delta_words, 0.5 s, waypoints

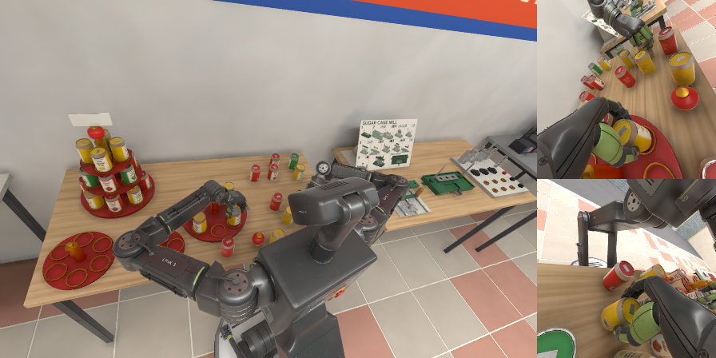R 337 906 691, -1 100 0, -42 0 -91, 45, tips 15 15 124, 24 75 125, 7 76 125, -11 42 57, -22 41 53. L 8 875 624, 0 100 -1, -72 -1 -69, 45, tips 15 -16 124, 24 -75 125, 6 -77 125, -10 -42 58, -22 -41 53. Base. Camera 972, 12 71 69, 99 -17 0

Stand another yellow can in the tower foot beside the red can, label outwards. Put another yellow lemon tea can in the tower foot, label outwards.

R right 0 close 15t500507499i499496499m500497500r500500500l501499501 L left 1 down 11 tipaway 0 close 15t500493499i500503500m500504499r500501501l500500500 B500500500
